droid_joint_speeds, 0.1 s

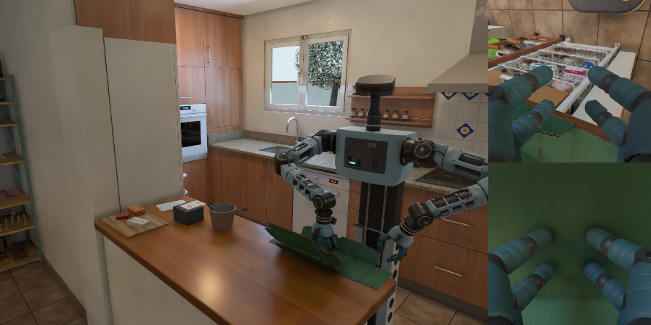R joints 74 15 -102 89 74 -74 -12, 416 -2 958, 0 0 -100, -1 100 0, 30, tips 19 -24 131, 19 23 131, -19 22 131, -19 -22 131. L joints 27 87 -70 135 77 -42 -47, 267 198 973, 1 -47 -88, 0 88 -47, 30, tips 19 23 131, 19 -23 131, -19 -23 131, -19 23 131. Torso joints 863. Base. Camera 1491 662 1627, -67 -70 -23, -72 69 -1

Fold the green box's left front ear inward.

[0.00, 0.00, 0.00, 0.00, 0.00, 0.00, 0.00, 0.72, 0.000, 0.000, 0.000, 0.000, 0.000, 0.000, 0.000, 0.000, 0.000, 0.000, 0.000, 0.000, 0.00, 0.00, 0.00, 0.00, 0.00, 0.00, 0.00, 0.73, 0.000, 0.000, 0.000, 0.000, 0.000, 0.000, 0.000, 0.000, 0.000, 0.000, 0.000, 0.000, 0.000, 0.000, 0.000, 0.00]
